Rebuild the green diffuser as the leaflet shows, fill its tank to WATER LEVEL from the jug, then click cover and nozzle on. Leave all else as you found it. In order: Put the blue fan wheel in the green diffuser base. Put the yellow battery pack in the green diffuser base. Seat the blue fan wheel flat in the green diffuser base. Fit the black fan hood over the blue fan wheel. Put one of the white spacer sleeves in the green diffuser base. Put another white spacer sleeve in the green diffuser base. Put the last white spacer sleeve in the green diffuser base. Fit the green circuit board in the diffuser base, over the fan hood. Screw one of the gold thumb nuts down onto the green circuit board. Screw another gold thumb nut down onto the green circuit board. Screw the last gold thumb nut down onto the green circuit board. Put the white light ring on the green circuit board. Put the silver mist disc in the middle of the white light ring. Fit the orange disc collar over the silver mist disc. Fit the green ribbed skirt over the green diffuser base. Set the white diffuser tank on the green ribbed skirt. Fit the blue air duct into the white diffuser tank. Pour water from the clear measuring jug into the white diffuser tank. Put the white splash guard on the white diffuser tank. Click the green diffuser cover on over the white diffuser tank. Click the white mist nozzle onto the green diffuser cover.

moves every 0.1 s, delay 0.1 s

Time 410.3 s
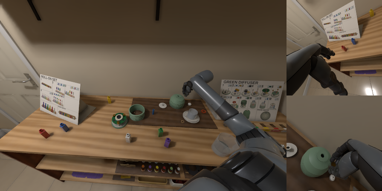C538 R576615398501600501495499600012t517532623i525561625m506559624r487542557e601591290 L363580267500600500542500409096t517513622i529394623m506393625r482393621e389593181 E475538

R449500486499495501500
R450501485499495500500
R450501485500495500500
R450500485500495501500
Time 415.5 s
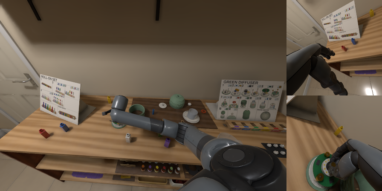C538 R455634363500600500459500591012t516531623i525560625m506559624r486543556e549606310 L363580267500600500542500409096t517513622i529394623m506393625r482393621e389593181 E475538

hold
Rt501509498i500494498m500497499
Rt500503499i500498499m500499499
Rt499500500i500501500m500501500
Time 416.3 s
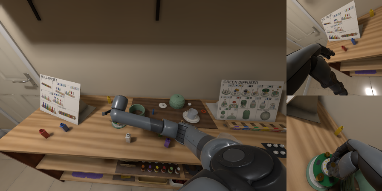C538 R455634363500600500459500591017t516528624i525562625m506561624r486543556e549606310 L363580267500600500542500409096t517513622i529394623m506393625r482393621e389593181 E475538

Rt500497500m500507501r500499505
Rt500499500i500503500m500507501r500499505
Rm500503501r500499505
Rm500500501r500499505
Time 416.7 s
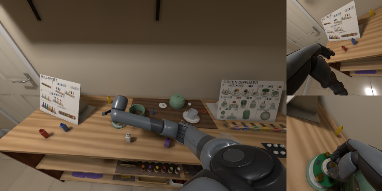C538 R455634363500600500459500591026t516525623i525567625m506568624r487542560e549606310 L363580267500600500542500409096t517513622i529394623m506393625r482393621e390593181 E475538

Rm500499500r500499505
R500499500
hold
R500498500
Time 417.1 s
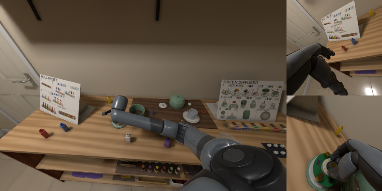C538 R455634363500600500459500591025t516526623i525567625m506568625r487541566e549606310 L363580267500600500542500409096t517513622i529394623m506393625r482393621e389593181 E475538

R500496500
R500493500
R501489500
R501487500e500494505
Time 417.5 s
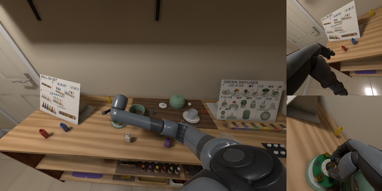C538 R455632363500600500458500591025t516526623i525567625m506567624r487541566e549605311 L363580267500600500542500409096t517513622i529394623m506393625r482393621e389593181 E475538

R501491501
hold
hold
R500500500
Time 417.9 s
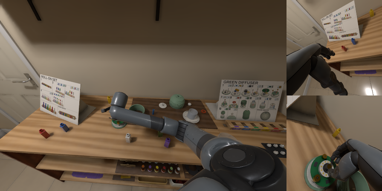C538 R455629363500600500459500591025t516526623i525567625m506567624r487541566e549604312 L363580267500600500542500409096t517513622i529394623m506393625r482393621e390593181 E475538

hold
Rt500496501i500505501m500496498
Rt500484503i502518503m500484486
Rt500472501i502527501m500477469
Rt501468498i503531498m500482458
Rt501476496m500493467
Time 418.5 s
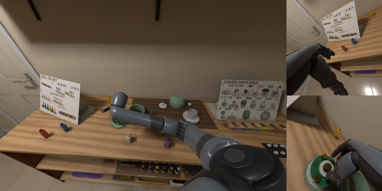C538 R455629363500600500459500591046t516506626i527589627m506547601r487541566e549604312 L363580267500600500542500409096t517513622i529394623m506393625r482393621e390593181 E475538

Rm500500483
Rm500500494
hold
Rt500499500i500501500
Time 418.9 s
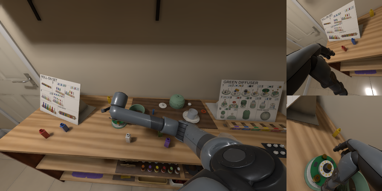C538 R455629363500600500459500591070t517488622i529605624m506544576r487541566e549604312 L363580267500600500542500409096t517513622i529394623m506393625r482393621e390593181 E475538

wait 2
R502499500500501500500t500501500i500499500
R512495501500503500500t500506502i500495501
R525491503500506500500t500511502i499490501
R539492504500509500500t500514501i499490500
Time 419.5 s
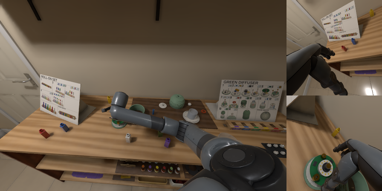C538 R459627364500600500462500592065t517490623i528599626m506543575r487541566e553604311 L363580267500600500542500409096t517513622i529394623m506393625r482393621e390593181 E475538

R549494505500512500500t500513497i499492499
R553496505500513499500t500510493i500492493
R553498505500512499500t500510486i499490487e534500488
R553499505500512499500t500511487i499489485e535499487
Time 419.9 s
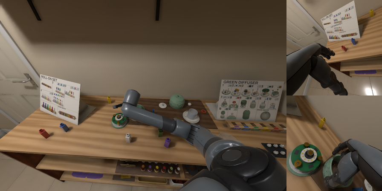C538 R480625366500600500479500598041t517507619i527586622m506543575r487541566e567605306 L363580267500600500542500409096t517513622i529394623m506393625r482393621e389593181 E475538

R553499506500512500500t500506496i500497497e533499485
R553499506500513500500t500505499i500496500m500500498r500500499e531498483
R553500506500513499500t500502497i500498497m500501500r500500501
R553500506500512499500t500502499i500496497m500500499r500499500
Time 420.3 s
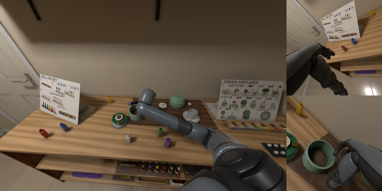C538 R504624368499600500498500600028t517516611i527578614m506544574r487541566e582604298 L363580267500600500542500409096t517513622i529394623m506393625r482393621e389592181 E475538

R553500505500512499500t500505499i500494497m500500497r500500497
R553500506500512499500t500499499i500500499m500500501r500500501
R552499506500512499500t500503497i500499497m500500501r500500501
R553499506501512499500t500497498i501503499m500500502e521493481
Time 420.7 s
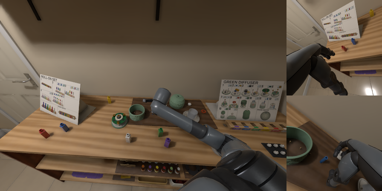C538 R528624371500600500516500599024t517519609i526574610m506544574r487540566e592603289 L363580267500600500542500409096t517513622i529394623m506393625r482393621e389593181 E475538

R553500506501512499500e520493481
R553500505500512499500e516494482
R553500506500513500500e513495483
R553499506500513500500
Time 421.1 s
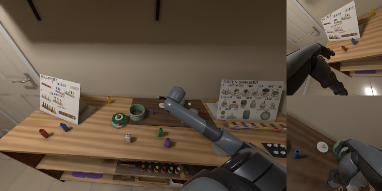C538 R552624373500600501534499594027t517517607i527576609m506544575r487540566e600600281 L363580267500600500542500409096t517513622i529394623m506393625r482393621e389593181 E475538

R553500506500512499500
R553500506500512499500
R553499506501513499500
R552499505501512499500e507495492
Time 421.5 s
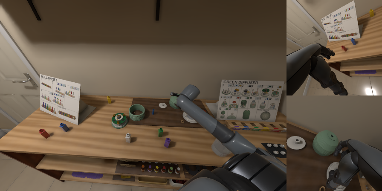C538 R575624376500600501552499586027t517517607i527576609m506544575r487540566e603599275 L363580267500600500542500409096t517513622i529394623m506393625r482393621e389593181 E475538

R553500505500512499500e507493495
R553502506500513499500e505495497
R553504506501513499500e503496499
R552508506501513499500
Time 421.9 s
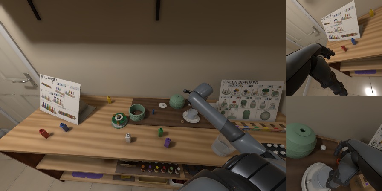C538 R596625378501600501565499576027t517517607i527576609m506544575r487540566e605597274 L363580267500600500542500409096t517513622i529394623m506393625r482393621e389593181 E475538

R550513506500513499500
R544522505500511500500
R536529504501510499500
R523531502501507499500
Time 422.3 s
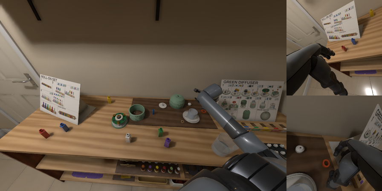C538 R620633381501600500579499561027t517516607i527576609m506544575r487540566e604598275 L363580267500600500542500409096t517513622i529394623m506393625r482393621e389593181 E475538

R510526501
R502515500500501499500
R499505500
hold
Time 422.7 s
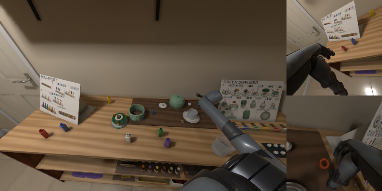C538 R624642381502600500582498557027t517516607i527576609m506544575r487540566e603599275 L363580267500600500542500409096t517513622i529394623m506393625r482393621e389593181 E475538

hold
R500504502
R499510505
R498515507e497501506
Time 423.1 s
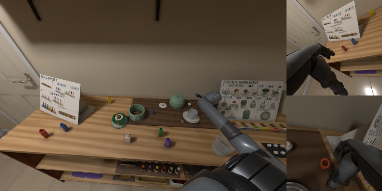C538 R624642382502600500582498557027t517516607i527576609m506544575r487540566e602600276 L363580267500600500542500409096t517513622i529394623m506393625r482393621e389593181 E475538

R497519508
R498518505
R499514501
R500507499
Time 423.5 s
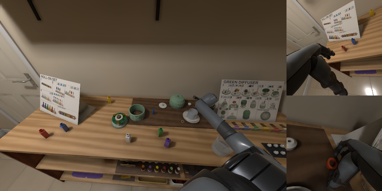C538 R623651384502600500582498557027t517516607i527576609m506544575r487540566e600601278 L363580267500600500542500409096t517513622i529394623m506393625r482393621e389592181 E475538

R500502499
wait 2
R501500500
R501499500t499499501
hold
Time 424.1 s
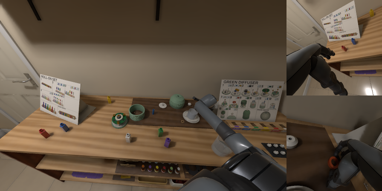C538 R624651384502600501582498557027t518517607i527576609m506544575r487540566e600601279 L363580267500600500542500409096t517513622i529394623m506393625r482393621e390593181 E475538

R500499500
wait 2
Rt501503500i500497500
Rt501506500i500495500
hold
Ri500495500
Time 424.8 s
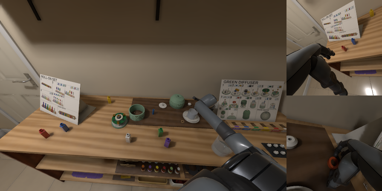C538 R623651384502600500582498557024t517518608i526573609m506544575r487540566e600601278 L363580267500600500542500409096t517513622i529394623m506393625r482393621e389593181 E475538

Ri500495500
Rt500502499i500495500
Rt500498499i500500499
Rt500501499i500498499m500500499r500500499
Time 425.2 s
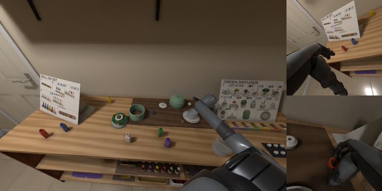C538 R623651384502600501582498557018t518521608i526568609m506544575r487540566e600601278 L363580267500600500542500409096t517513622i529394623m506393625r482393621e389592181 E475538

Rt500504499i500496498m500500497r500500497
Rt500505499
Rt500506499i499494499m500500497r500500497
Rt501506499m500500497r500500497
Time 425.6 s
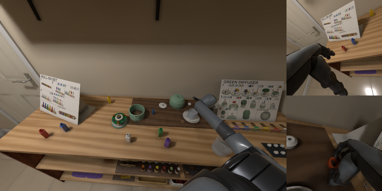C538 R623651384502600501582498557017t517522607i526568608m506544572r487540564e600601278 L363580267500600500542500409096t517513622i529394623m506393625r482393621e389592181 E475538

R500498500i499494498m500500497r500500497
R500492500m500500497r500500497
R499483500i499493497m500500497r500500497
R494472499500498500500
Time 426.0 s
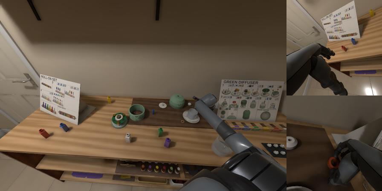C538 R623649384502600501582498557016t517523608i526567609m506544569r487540561e600601278 L363580267500600500542500409096t517513622i529394623m506393625r482393621e389592181 E475538

R487464498500496501500m500500497r500501498
R474463497500493500500e508492495
R463468495500490500500e507493495
R455477494499488500500m500501498r500501499
